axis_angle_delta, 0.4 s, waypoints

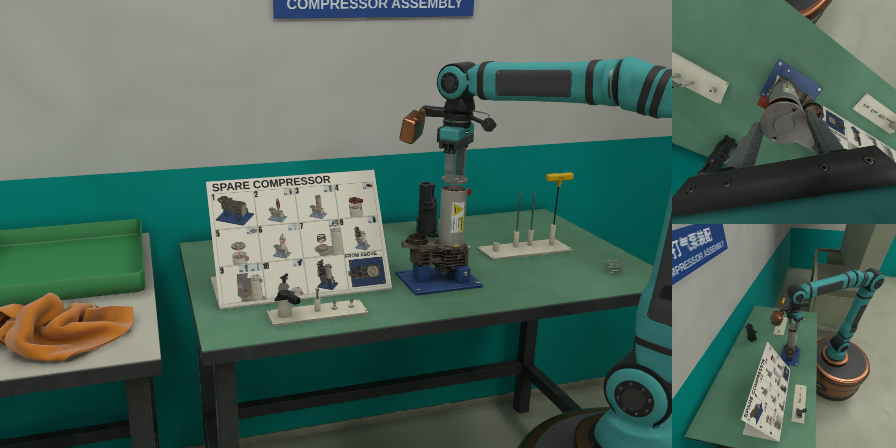R 524 190 1014, 0 0 -100, -56 83 0, 61. Camera -814 1163 1444, 85 -42 -32, -44 -90 0

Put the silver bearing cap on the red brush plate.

position: 0.0 -0.2 -0.2; gripper: 5.1
